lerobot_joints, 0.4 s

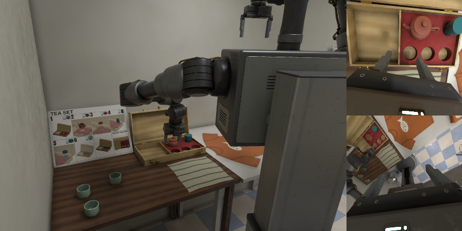R joints 167 -5 -147 82 -24 83 -171, 453 -66 673, 0 0 -100, 0 -100 0, 110. L joints 66 43 -86 105 -74 -40 158, 532 301 104, 36 8 -93, 22 -98 0, 66. Torso joints 821. Base. Camera -597 385 619, 95 -7 -31, -7 -100 2
{"right_j1.pos": 166.7, "right_j2.pos": -5.4, "right_j3.pos": -146.6, "right_j4.pos": 82.2, "right_j5.pos": -24.5, "right_j6.pos": 83.1, "right_j7.pos": -170.7, "right_grip.pos": 100, "left_j1.pos": 66.2, "left_j2.pos": 43.2, "left_j3.pos": -85.6, "left_j4.pos": 105.2, "left_j5.pos": -74.5, "left_j6.pos": -40.0, "left_j7.pos": 158.3, "left_grip.pos": 60, "t1.pos": 820.6, "forward.pos": 0.0, "left.pos": 0.0, "turn_left.pos": 0.0}

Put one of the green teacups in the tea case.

{"right_j1.pos": 166.8, "right_j2.pos": -5.3, "right_j3.pos": -146.6, "right_j4.pos": 82.4, "right_j5.pos": -24.5, "right_j6.pos": 83.0, "right_j7.pos": -170.6, "right_grip.pos": 100, "left_j1.pos": 61.0, "left_j2.pos": 58.7, "left_j3.pos": -85.4, "left_j4.pos": 119.9, "left_j5.pos": -71.6, "left_j6.pos": -40.6, "left_j7.pos": 157.0, "left_grip.pos": 60, "t1.pos": 820.9, "forward.pos": 0.0, "left.pos": 0.0, "turn_left.pos": 0.0}
